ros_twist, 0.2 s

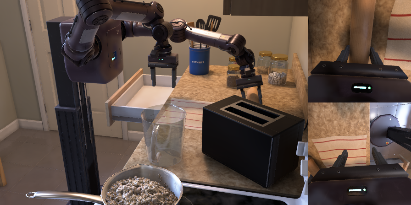R 389 -142 1097, 0 0 -100, -100 3 0, 70. L 742 82 944, 24 -32 -92, -97 0 -26, 55. Base. Camera 695 -1361 1559, -25 88 -40, 96 26 -4

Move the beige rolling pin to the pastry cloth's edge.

right_twist: {linear: {x: -0.001, y: 0.002, z: -0.014}, angular: {x: 0.00, y: 0.00, z: 0.00}}
right_gripper: {position: 0.067}
left_twist: {linear: {x: -0.014, y: -0.004, z: 0.055}, angular: {x: 0.00, y: 0.00, z: 0.00}}
left_gripper: {position: 0.045}
cmd_vel: {linear: {x: 0.000, y: 0.000}, angular: {z: 0.00}}
